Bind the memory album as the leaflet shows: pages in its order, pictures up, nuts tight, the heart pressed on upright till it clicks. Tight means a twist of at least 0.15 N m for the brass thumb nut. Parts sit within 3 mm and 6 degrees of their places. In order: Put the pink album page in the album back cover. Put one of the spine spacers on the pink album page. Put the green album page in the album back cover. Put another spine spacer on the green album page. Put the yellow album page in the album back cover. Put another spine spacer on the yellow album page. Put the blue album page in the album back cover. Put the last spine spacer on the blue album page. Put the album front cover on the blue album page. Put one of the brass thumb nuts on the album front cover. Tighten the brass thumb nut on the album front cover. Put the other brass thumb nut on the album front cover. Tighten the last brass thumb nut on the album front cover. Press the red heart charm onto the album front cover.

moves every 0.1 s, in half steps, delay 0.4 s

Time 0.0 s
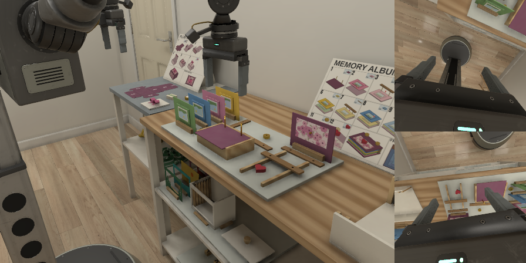C525 R515561443500600500437500577110e489471391 L427546525500600500563500423110e396453576

hold
B500500498
B500500493
B500500485
B501500477
R499500496 B501500471
B501500464
B501500457
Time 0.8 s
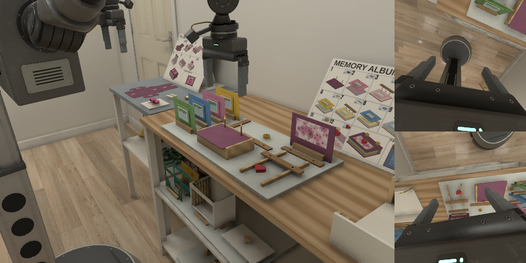C525 R514561441500600500438500578110e488471390 L428546524500600500562500422110e397453575

B501500451
B501500445
B502500440
R500500498 L500500498 B502500435
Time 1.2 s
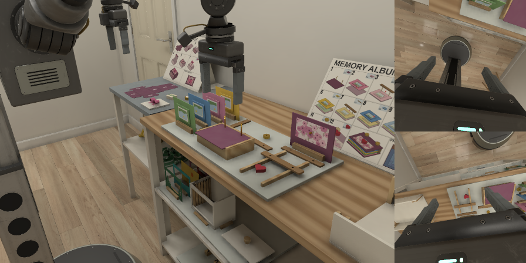C525 R510561427500600500446500584110e481471379 L433546518500600500555500416110e406453572

R500500498 B502500431
B502500427
B502500424
B502500420
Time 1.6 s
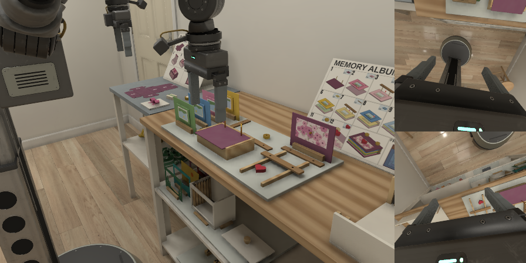C525 R500561403500600500461500592110e464471362 L439546506500600500539500408110e421453565

B502500419
B502500417
B502500417
B502500416
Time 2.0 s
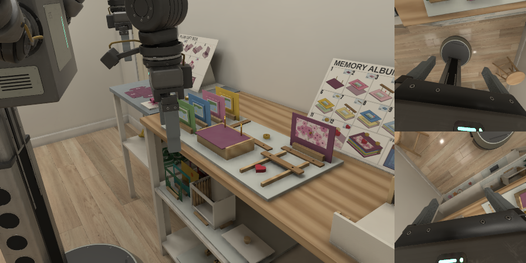C525 R481561375500600500482500598110e437471344 L445546489500600500518500402110e440453551

B502500416
B502500417
B502500419
R498500501 B502500421
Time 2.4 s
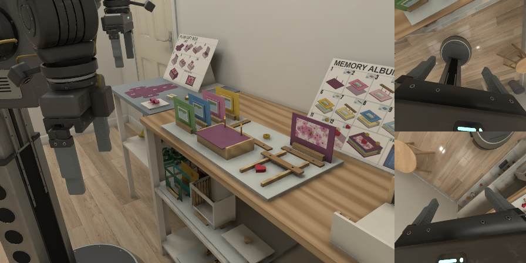C525 R453561349500600500507500600110e403471330 L447546469500600500493500400110e457453530

B502500424
B502500428
B502500433
B502500438
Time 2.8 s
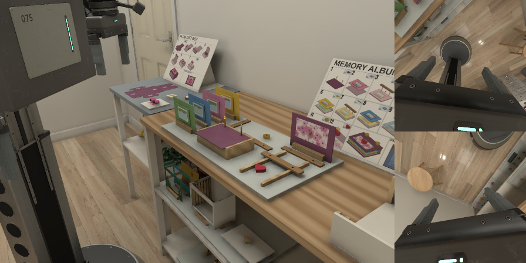C525 R420561332500600500532500595110e366471326 L443546450500600500468500405110e469453506

R502498501 B501500443
B501500448
B501500454
B501500460
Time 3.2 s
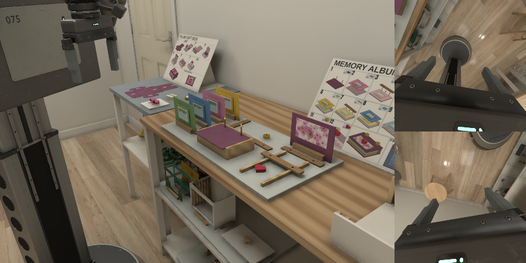C525 R388561324500600500551500586110e334471330 L437546434500600500449500414110e474453483

R502500501 B501500467
R504500502 B501500475
B501500482
B501500489
